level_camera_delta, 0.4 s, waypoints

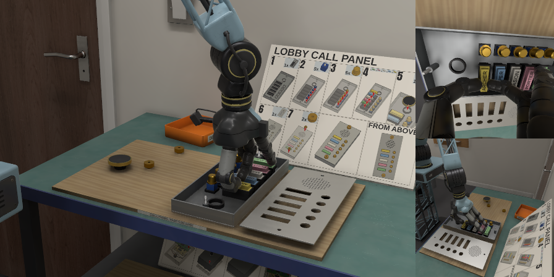R 70 509 1094, 6 99 10, 45 -12 89, 8, tips 0 -17 158, 30 109 170, 0 14 160, -30 113 167. Camera 557, 0 35 94, 100 -1 0

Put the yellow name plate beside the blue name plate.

R500501500500500500507t500497500i500498502m500504500r500498502
